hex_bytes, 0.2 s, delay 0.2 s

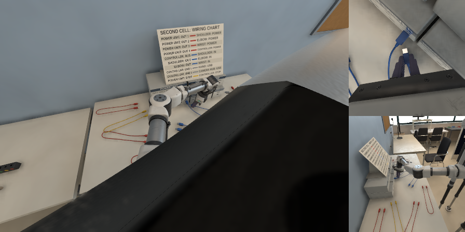R 140 611 596, -33 94 11, 32 1 95, 14. Base. Head -37 51. Camera 634, 0 78 63, 100 0 0

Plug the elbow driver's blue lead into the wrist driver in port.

76671D6836D7807AEEFFF800800800800800
